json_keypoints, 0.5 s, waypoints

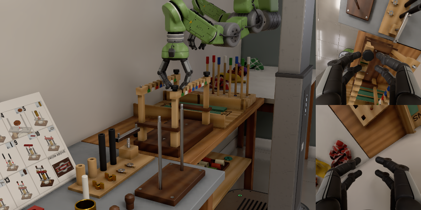R 504 -347 1037, 1 3 -100, 56 83 3, 33, tips 18 -25 146, 18 25 147, -18 24 146, -18 -25 147. L 185 575 1019, 0 0 -100, 96 28 0, 34, tips 18 25 146, 18 -25 147, -18 -24 146, -18 24 147. Base. Camera -407 1739 1301, 48 -84 -26, -87 -49 -2
{"right": {"points": [502.1, -351.1, 1157.3, 488.8, -369.2, 1036.5, 518.7, -325.1, 1038.3], "thumb": [18.1, -24.6, 146.5], "index": [18.4, 24.7, 146.8], "middle": [-18.4, 24.2, 146.5], "ring": [-18.4, -24.6, 146.9]}, "left": {"points": [184.6, 574.9, 1139.4, 210.8, 582.7, 1019.5, 159.2, 567.7, 1019.3], "thumb": [18.1, 25.0, 146.4], "index": [18.4, -24.7, 146.5], "middle": [-18.4, -24.0, 146.5], "ring": [-18.4, 23.9, 146.6]}, "base": [0.0, 0.0, 0.000]}

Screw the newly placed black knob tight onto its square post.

{"right": {"points": [502.0, -351.1, 1157.4, 488.9, -369.0, 1036.5, 518.6, -325.3, 1038.4], "thumb": [18.1, -25.2, 146.5], "index": [18.4, 24.9, 146.6], "middle": [-18.4, 23.4, 147.0], "ring": [-18.4, -24.1, 146.6]}, "left": {"points": [183.4, 573.9, 1139.8, 203.5, 579.9, 1019.9, 164.2, 568.6, 1019.7], "thumb": [18.1, 20.5, 146.6], "index": [18.4, -18.1, 146.1], "middle": [-18.4, -14.8, 146.5], "ring": [-18.4, 14.4, 146.7]}}
